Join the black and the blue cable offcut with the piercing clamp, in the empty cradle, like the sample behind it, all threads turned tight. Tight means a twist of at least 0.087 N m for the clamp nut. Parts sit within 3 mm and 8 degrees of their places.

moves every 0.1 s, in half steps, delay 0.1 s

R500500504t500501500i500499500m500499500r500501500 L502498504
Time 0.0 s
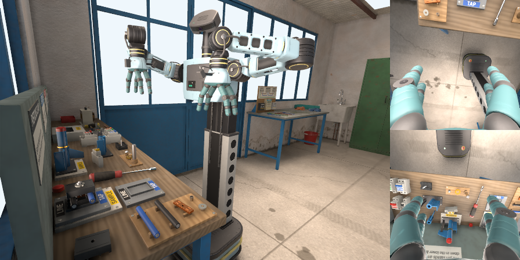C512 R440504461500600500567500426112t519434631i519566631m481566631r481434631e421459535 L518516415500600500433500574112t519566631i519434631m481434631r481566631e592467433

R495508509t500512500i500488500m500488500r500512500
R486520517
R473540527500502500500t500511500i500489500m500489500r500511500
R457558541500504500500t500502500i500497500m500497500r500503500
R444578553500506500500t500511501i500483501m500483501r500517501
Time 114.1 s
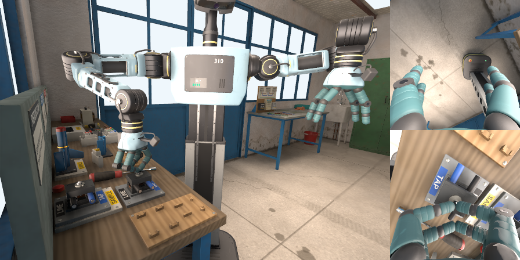C512 R455564388500600500450500413000t519492609i519509609m481506608r481494608e396483430 L599516383500600500400500506112t519566631i519434631m481434631r481566631e640467447

R521502517500658500500
R525500511499658498500e509512490
R525500507499650498500e510510487
R519500503499610498500
R510500502500564500500
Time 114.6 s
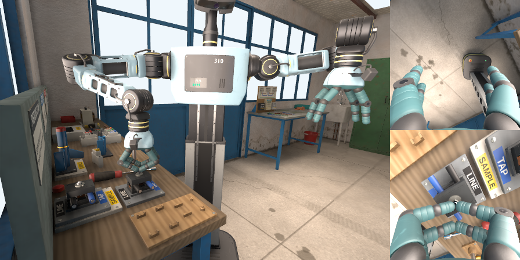C512 R459564390500600499400500499000t519492609i519509609m481506608r481494608e397486430 L600516383500600500400500506112t519566631i519434631m481434631r481566631e640467447

hold
R502500504500510500500
hold
hold
hold
R499500503500494500500t500504497i500493496m500496497r500504497
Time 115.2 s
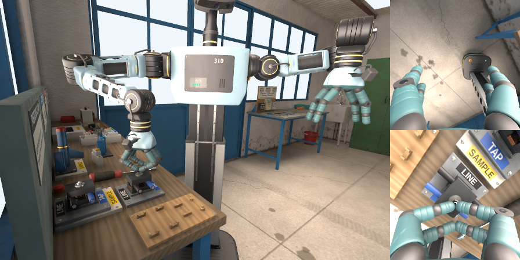C512 R460564390500600499402500519000t519492609i519509609m481506608r481494608e398486429 L599516383500600500400500506112t519566631i519434631m481434631r481566631e640467447

R497500503500482500500t500501499i500498499m500499499r500501499
R491500504500450500500t500499500i500501500m500501500r500499500
R486500504500414500500t500497500i500504500m500503500r500497500
R480500500500380500500t500494500i500506500m500505500r500495500
R478500494500356500500t500494500i500506500m500507500r500493500e494488507
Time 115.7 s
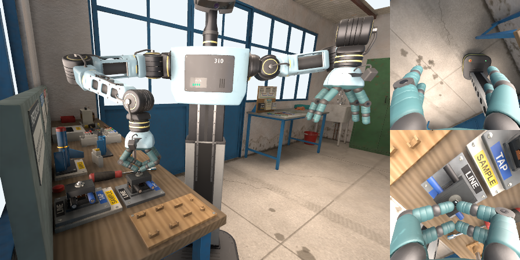C512 R459564390500600500401500490004t519490609i519511609m481508608r481492608e397486429 L600516383500600500400500506112t519566631i519434631m481434631r481566631e640467447

R475500489500344500500i500503500m500506501r500494501e495484504
R478500485500336500500e499482498
R483500481500334500500
R489498479500334500500
R492498477500334500500
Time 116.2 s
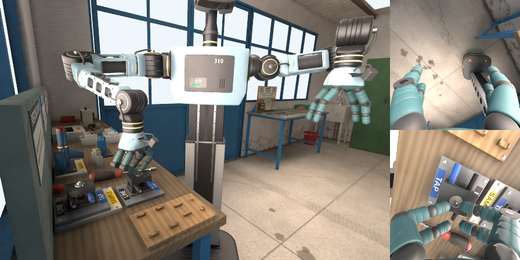C512 R455564387500600500471500404013t519485609i519515609m481514609r481486609e396483430 L600516383500600500400500506112t519566631i519434631m481434631r481566631e640467447

R498498477500334500500
R505500476498334501500e514488477
R510500478498334501500
R515498480498334501500
R520498487500334500500
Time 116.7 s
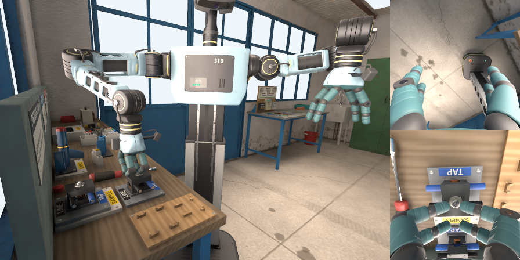C512 R456564382500600500573499432013t519485609i519515609m481514609r481486609e399482426 L600516383500600500400500506112t519566631i519434631m481434631r481566631e640467447

R522498490500334500500
R524500496498334501500e519492474
R525500502498334501500e516490478
R525500507498334501500e514486481
R523498514500334500500
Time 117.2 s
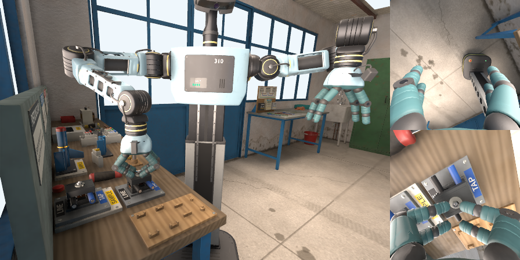C512 R460564381500600500597500526013t519485609i519515609m481514609r481486609e401481423 L600516383500600500400500506112t519566631i519434631m481434631r481566631e640467448

R519498518501334502500
R514498522500334500500
R511498526500334500500e501490497
R506500528500334500500e498488501
R501500528498342501500e495486502
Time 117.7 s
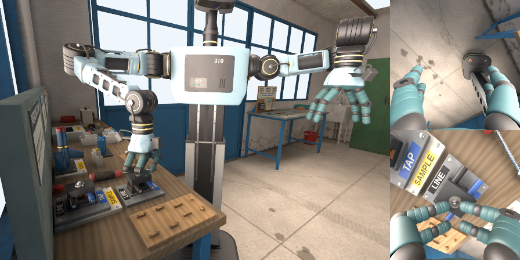C512 R463564384500600500519500598013t519485609i519515609m481514609r481486609e403479421 L600516383500600500400500506112t519566631i519434631m481434631r481566631e640467447

R498500521500382500500
hold
R498500505500470500500
hold
hold
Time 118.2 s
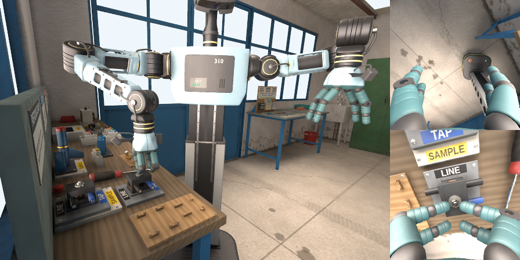C512 R463564387500600500458500591013t519485609i519515609m481514609r481486609e402478421 L600516383500600500400500506112t519566631i519434631m481434631r481566631e640467447

hold
R499498503500502500500t500505500i500495500m500495500r500505500
R499498503500506500500
R498500501500512500500t500505500i500495500m500495500
R499500498500522500500t500505500i500495500m500495500r500505500
R499500494500550500500t500505500i500495500m500495500r500505500
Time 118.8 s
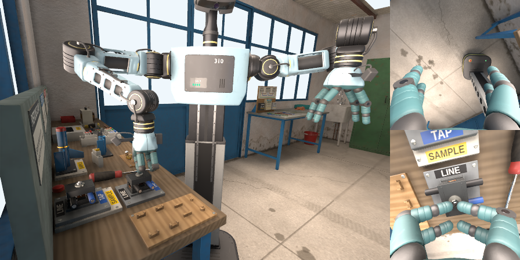C512 R463564387500600500459500591004t519490609i519510609m481510609r481490609e402478421 L600516383500600500400500506112t519566631i519434631m481434631r481566631e640467447

R501500488500580500500t500499500i500500499m500495500r500505500
R499502483500616500500t500501499i500498498m500499499r500501499
R496502480500640500500t500504497i500494496m500496496r500504496e506508493
R490500478499656498500t500506496i500491494m500493493r500507493e505504496
R487500480499662498500t500506495i500490493m500492493
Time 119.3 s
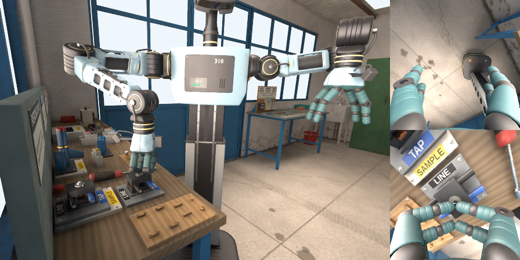C512 R463564385500600500513500599001t519492609i519509609m481506609r481493609e403479421 L600516383500600500400500506112t519566631i519434631m481434631r481566631e640467447

R481500482499666498500t500507495
R477500488500666500500m500493495r500507495
R474500492500666500500
R473500499500666500500e490506513
R473500503500666500500
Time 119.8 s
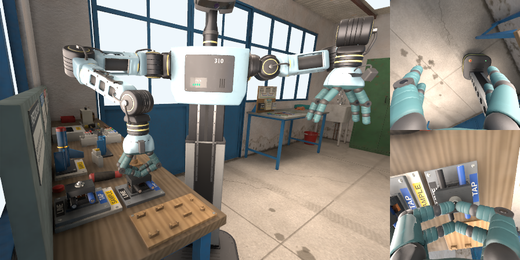C512 R460564381500600500595500532000t519492609i519509609m481505607r481494607e402481422 L600516383500600500400500506112t519566631i519434631m481434631r481566631e640467447

R474500509500666500500
R476500515500666500500
R480500520500666500500e485504522
R484500522500666500500
R489500525500666500500
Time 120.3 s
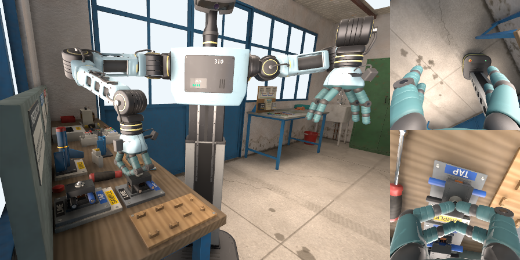C512 R456564382500600500570500429000t519492609i519509609m481505607r481494607e399482426 L600516383500600500400500506112t519566631i519434631m481434631r481566631e640467448

R494500527500666500500
R499500529500666500500
R505500526500666500500e492506512
R511500526500666500500e496506506
R516502521500666500500e500508500
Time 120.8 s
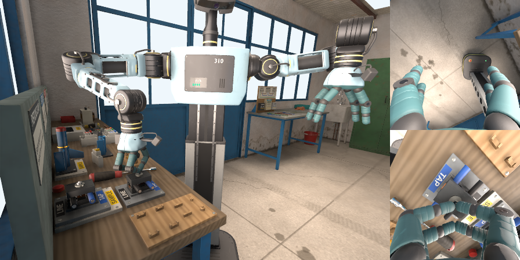C512 R455564387500600500466500406000t519492609i519509609m481505607r481494607e396484430 L600516383500600500400500506112t519566631i519434631m481434631r481566631e640467447

R519500518500666500500e503512497
R523500512500666500500e507512490
R523500507500658500500e510514487
R518500505500616500500e507510490
R511500504499568498500e506504493
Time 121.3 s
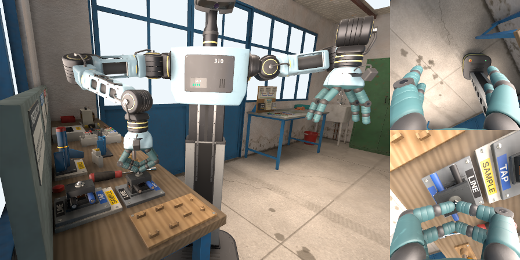C512 R458564390500600500401500488000t519492609i519509609m481505607r481494607e397486429 L600516383500600500400500506112t519566631i519434631m481434631r481566631e640467447

R503500503499530498500e503500497
hold
hold
hold
R497500503500494500500t500505497i500492495m500495497r500505497
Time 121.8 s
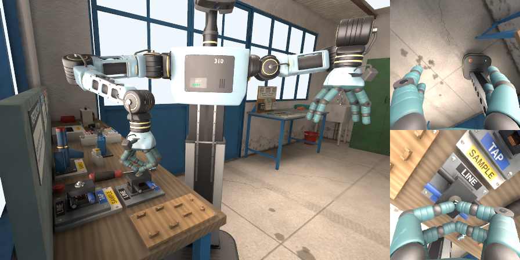C512 R460564390500600500402500518000t519492609i519509609m481505607r481494607e398486429 L600516383500600500400500506112t519566631i519434631m481434631r481566631e640467447

R495500504500482500500t500502499i500497498m500498499r500502499
R491500504500450500500t500499500i500501500m500501500r500499500
R486502502500416500500t500497500i500504500m500503500r500497500
R480502500500380500500t500494500i500506500m500505499r500495499
R476500495500356500500t500494500i500507500m500507500r500494500
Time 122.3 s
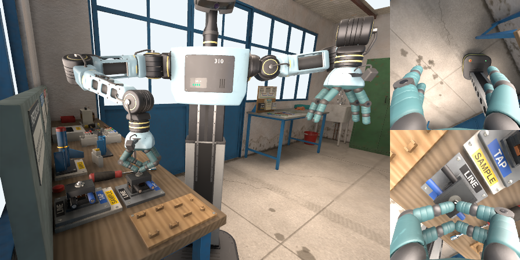C512 R459564390500600500400500497002t519491609i519510609m481507608r481493608e397486429 L600516383500600500400500506112t519566631i519434631m481434631r481566631e640467447

R477498488500342500500i500503500m500506501r500494501e495486504
R480498485500336500500e499484498
R485498480500334500500e503486492
R489500479500334500500r500499501e506490489
R494500476498334501500e507490486
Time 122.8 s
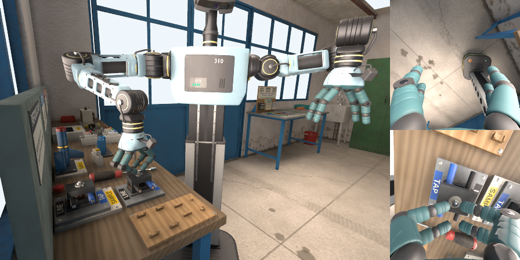C512 R455564388500600500450500413013t519485609i519515609m481514609r481486608e396484430 L600516383500600500400500506112t519566631i519434631m481434631r481566631e640467447

R498500477498334501500e513488479
R506498478498334501500
R510498478500334500500
R516498482500334500500
R520498487500334500500
